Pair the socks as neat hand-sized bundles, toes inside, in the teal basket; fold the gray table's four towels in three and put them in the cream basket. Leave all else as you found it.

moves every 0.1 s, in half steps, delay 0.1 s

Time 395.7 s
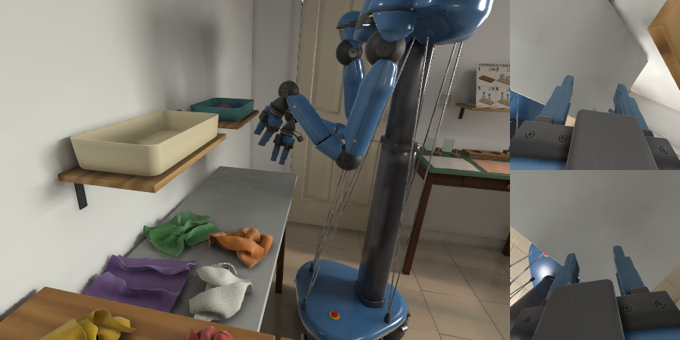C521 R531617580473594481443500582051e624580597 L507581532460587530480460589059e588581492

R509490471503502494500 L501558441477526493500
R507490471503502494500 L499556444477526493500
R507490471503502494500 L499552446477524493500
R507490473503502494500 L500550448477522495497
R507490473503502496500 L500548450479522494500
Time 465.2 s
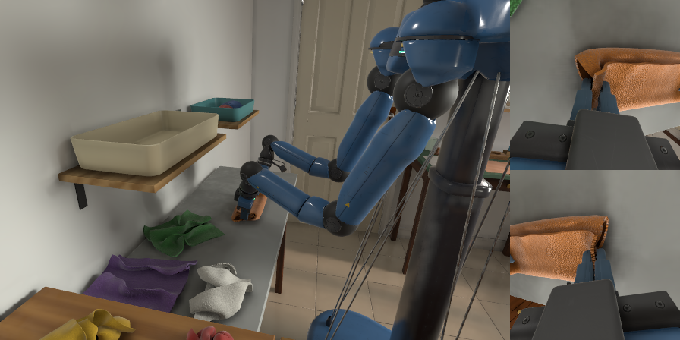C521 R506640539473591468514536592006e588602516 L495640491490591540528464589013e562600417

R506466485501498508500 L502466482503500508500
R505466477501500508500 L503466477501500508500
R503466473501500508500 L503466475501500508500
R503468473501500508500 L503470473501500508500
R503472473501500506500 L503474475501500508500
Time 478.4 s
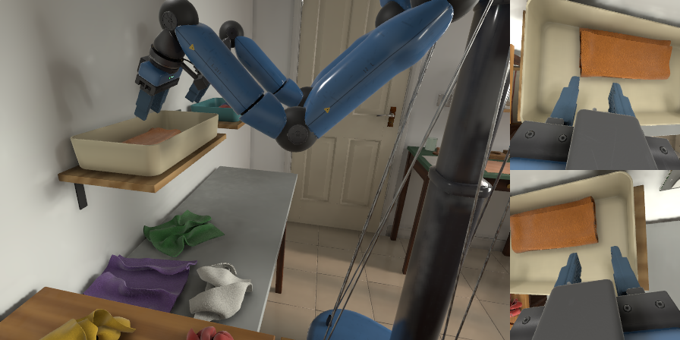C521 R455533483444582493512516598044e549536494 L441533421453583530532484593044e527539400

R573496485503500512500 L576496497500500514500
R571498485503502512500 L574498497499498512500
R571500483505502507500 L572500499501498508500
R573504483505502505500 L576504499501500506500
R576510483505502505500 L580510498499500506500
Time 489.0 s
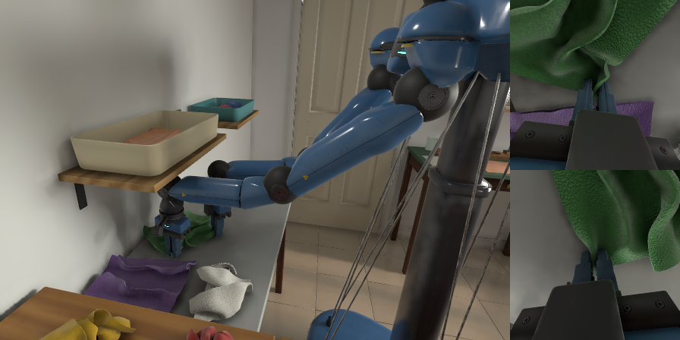C521 R471645467495600502439496579010e551582486 L441645437497600505592505461011e519574414

R493504507500500500495 L492504503500500500495
R495504505498500500500 L494508503
R497504504
hold
R498504502500500500490 L500506502500500500490
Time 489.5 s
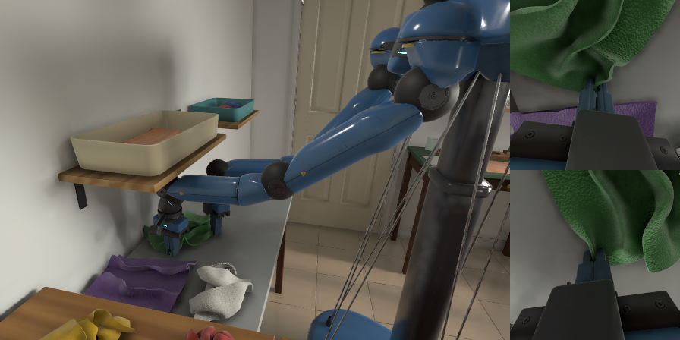C521 R470645468495600501439496579005e550582487 L440645437496600505592505461006e518572414

hold
hold
hold
R500500504504496502500 L504506502505502505500
R505496509507492507500 L506502503508502513500
R510488515507488511500 L514494502510502517500
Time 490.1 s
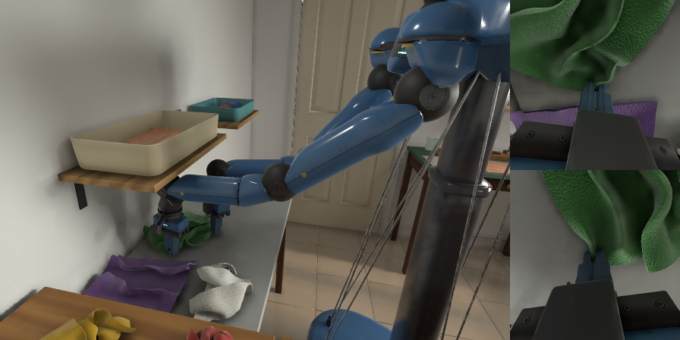C521 R470645469493600503438494578004e552584487 L440645437492599507592510461004e523578413

R515478520510486513500 L523484503512504519500
R517474522512486515500 L527478503512504519500
R519474524512484515500 L529474503512504519500
R519474524512484513500 L531474502512502517500
R519474524510484513500 L532474502510500515500
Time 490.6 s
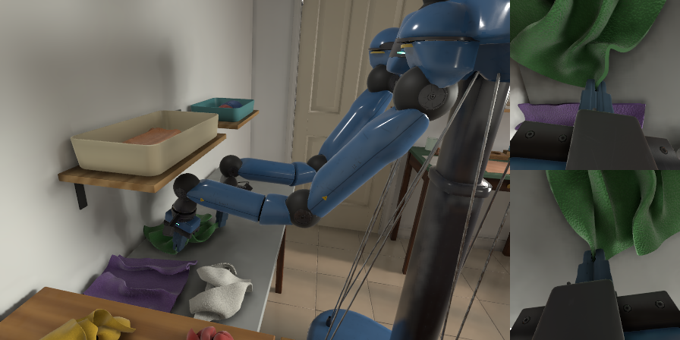C521 R475639474480597510430478568004e564593489 L446639438476595518587529460003e539592408

R521474524507482511500 L535472504508500513500
R523474525505480511500 L537472506507500511500
R523470525505480511500 L541470507507500509500
R525470525505480511500 L543470509505498507500
R525468525505480511500 L543468509505498507500
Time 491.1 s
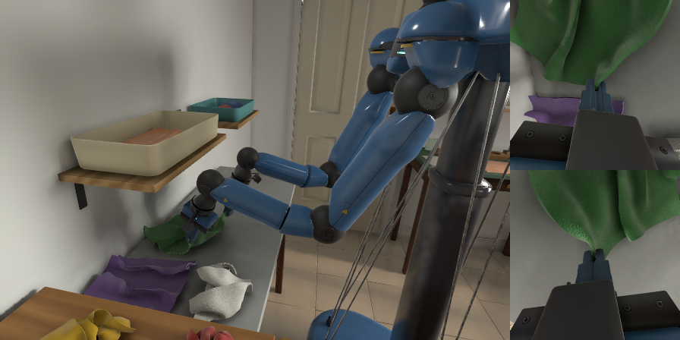C521 R481631481467594511422466553004e576599493 L457631439466591524583541463003e553600406

R523468523505482509500 L541468509505500507500
R521468524505484509500 L539468509507498507500
R521466522505484511500 L537466508507496507500
R521464520504484514500 L537464508505494505500
R521464522504486514500 L539464509503492506500
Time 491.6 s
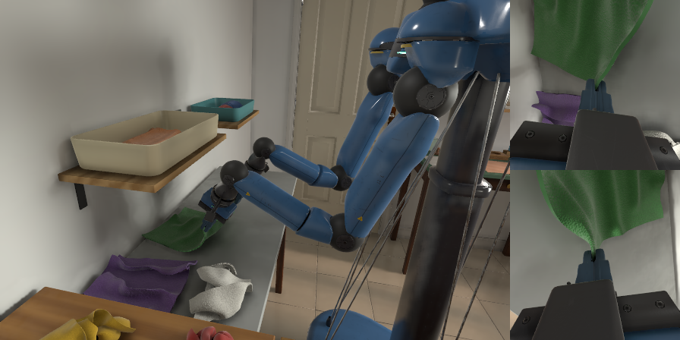C521 R488621488454589508419455537004e586603497 L469621442458586528581549469003e563603404

R521462522503486512500 L537464510503492508500
R520462518503486512500 L536462512505494507500
R518462518503488512500 L533460510505494505500
R516462516503490510500 L531462508505492505500
R516462514503490510500 L525462509505492505500
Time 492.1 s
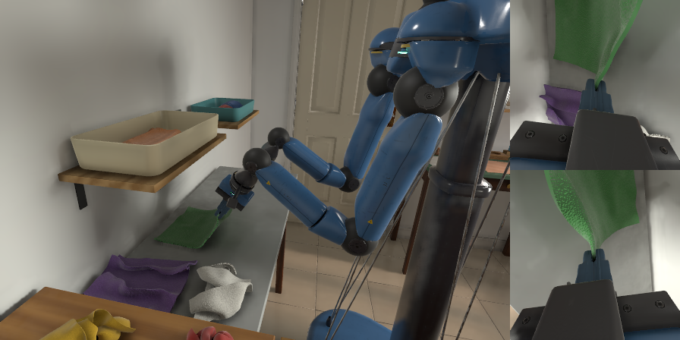C521 R493610493444583504420445526004e592605499 L479610444451582528580556477003e570605403

R514460514503492510500 L523462509503494506500
R514458512501494508500 L521458510503496506500
R511456511501494508500 L519454508503498508500
R509452511503494510500 L515452508503498508500
R511452511503496510500 L515452508503498508500
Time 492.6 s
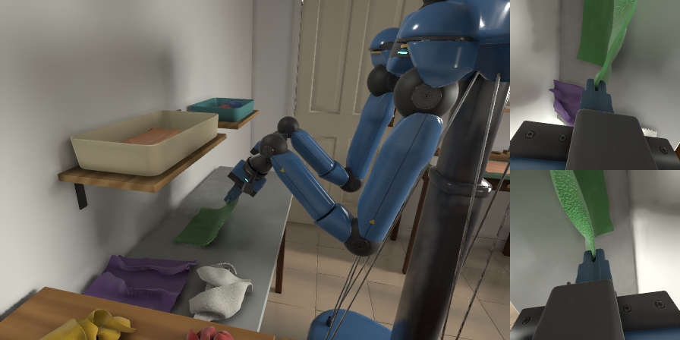C521 R496598497437578502424438519004e593605501 L484599447445578528577561481003e571605404

R509456509503496508500 L513454508501498508500
R507460509503496506500 L511460507501498506500
R505470507500498504500 L507472505501498506500
R502480504 L504482503
R502490500500500502500 L502490502
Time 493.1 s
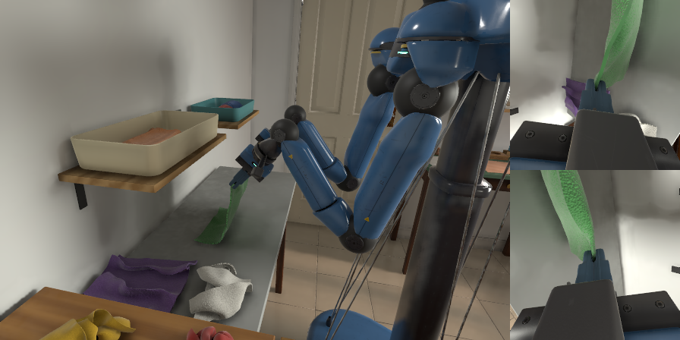C521 R498590499434575501426435517004e590604501 L487590448440575528574565483003e569604407

hold
hold
hold
hold
hold
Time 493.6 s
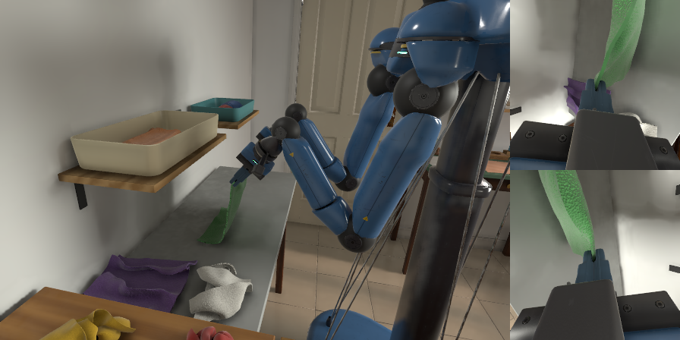C521 R498589499434575501426434517004e591604501 L487589449440575528574565483003e569604407

hold
hold
hold
hold
hold
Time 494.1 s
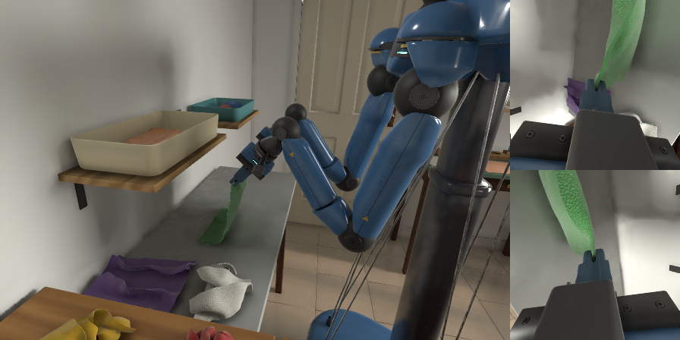C521 R498589499434575501426434517004e591604501 L487589449440575528574565483003e569604407

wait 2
R506504499502500498500 L508506499500498500500
R514512498502500496500 L516514498500498496500
R524524497499500494500 L524522497497498494500
R532532496499502494500 L532530496497498494500
R538538495501502492500 L538538495497498492500
